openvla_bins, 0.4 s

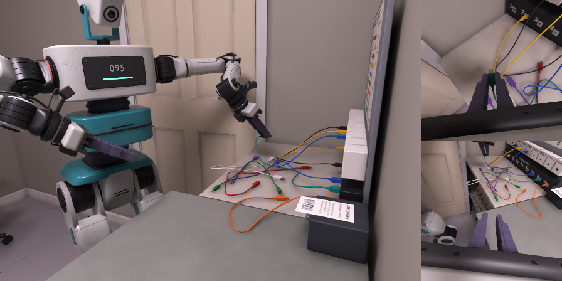R -215 40 718, 72 37 59, 56 20 -80, 19. L 218 -27 1100, 62 61 49, 47 21 -86, 15. Base. Camera 1193, -4 -96 -27

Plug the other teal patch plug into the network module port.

128 128 128 128 128 128 38 122 108 81 135 185 134 0 128 128 128
